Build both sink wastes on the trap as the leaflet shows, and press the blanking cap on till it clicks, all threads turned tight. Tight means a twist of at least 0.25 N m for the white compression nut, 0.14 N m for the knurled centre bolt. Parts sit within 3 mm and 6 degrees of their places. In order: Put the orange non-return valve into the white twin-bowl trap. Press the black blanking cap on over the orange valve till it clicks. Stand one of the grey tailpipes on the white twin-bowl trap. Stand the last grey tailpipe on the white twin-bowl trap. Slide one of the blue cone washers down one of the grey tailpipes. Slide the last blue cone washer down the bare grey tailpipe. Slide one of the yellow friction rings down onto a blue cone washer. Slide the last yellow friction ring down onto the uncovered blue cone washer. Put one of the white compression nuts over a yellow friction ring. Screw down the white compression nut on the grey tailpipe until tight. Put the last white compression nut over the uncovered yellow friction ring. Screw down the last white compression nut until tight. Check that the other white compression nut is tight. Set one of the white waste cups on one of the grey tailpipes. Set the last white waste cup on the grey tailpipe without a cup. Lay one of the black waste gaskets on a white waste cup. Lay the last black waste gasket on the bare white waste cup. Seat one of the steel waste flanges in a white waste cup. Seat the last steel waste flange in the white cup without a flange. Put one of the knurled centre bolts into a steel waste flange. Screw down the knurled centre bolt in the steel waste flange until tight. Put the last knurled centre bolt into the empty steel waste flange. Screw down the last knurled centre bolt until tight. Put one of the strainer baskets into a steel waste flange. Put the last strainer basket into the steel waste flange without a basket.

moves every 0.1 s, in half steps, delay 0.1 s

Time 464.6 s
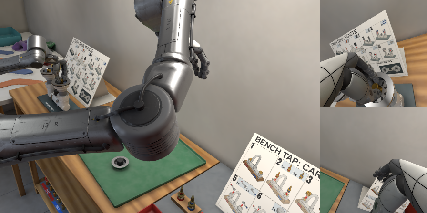C531 R520587444500600500589500545104t509490633i525612635m507613635r489613631e496566350 L386661580500600500463500407011t516463635i526437635m507435635r488454560e295636530

L499500497500602500500t498485495
L499500497499610497500t498485495
L499500497499614497500t498485495e490428526
L501500498499612497500t498485495i499504499
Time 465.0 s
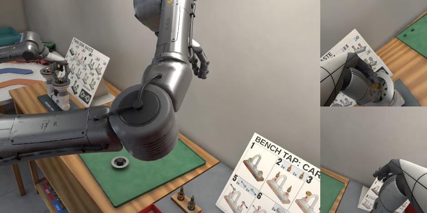C531 R520586444500600500589500545104t509490633i525612635m507613635r489613631e496566350 L386661580499600500413499451011t516463635i526437634m507436635r488454560e286624531

L501498498498612499500t498485495e546466546
L502498496498612499500t498484495
L502498496498614499500t498484495
L502498496500614500500t498483495i499503499m499506497
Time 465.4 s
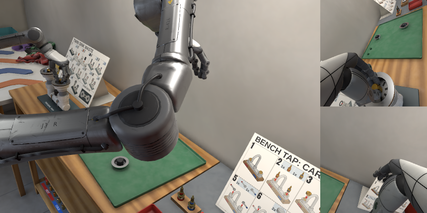C531 R520586444500600500589500545104t509490633i525612635m507613635r489613631e496566350 L386661581500600500404500529011t516465635i525438634m507437635r488454560e293615539

L502498496500608500500t498483495
L502498496499596502500t498483495
L502498496499576502500t498483495e575480534
L502498496499542502500t498483495
